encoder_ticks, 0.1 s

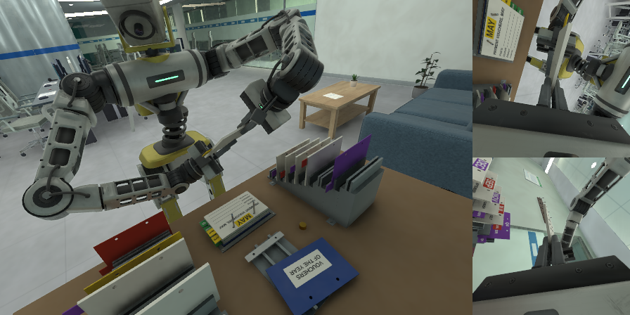R joints 49 35 -101 113 -114 -46 -151, 328 71 256, 31 83 46, -68 -14 72, 4. L joints 110 20 -116 74 -26 101 -31, 385 78 312, -70 -18 -69, -68 -15 72, 4. Torso joints 469. Base. Camera 795 -216 544, -71 45 -54, 59 80 -11
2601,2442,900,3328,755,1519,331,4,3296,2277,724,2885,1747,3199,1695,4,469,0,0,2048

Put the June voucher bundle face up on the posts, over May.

2601,2443,900,3328,756,1520,330,0,3296,2277,724,2885,1747,3199,1695,30,469,0,0,2048
